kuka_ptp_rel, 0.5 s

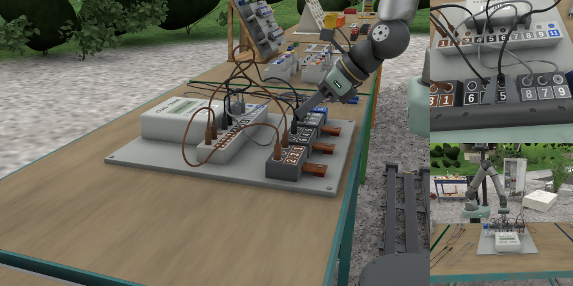R joints -65 30 0 127 -89 40 146, 360 360 889, 70 0 -71, 0 -100 0, 12. Torso joints 503. Base. Camera 195 1307 1170, 34 -87 -35, -93 -36 -1

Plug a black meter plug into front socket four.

PTP_REL {A1 -0.07, A2 0.02, A3 -0.04, A4 0.25, A5 -0.67, A6 -0.03, A7 0.95}
GRIP(0.0)
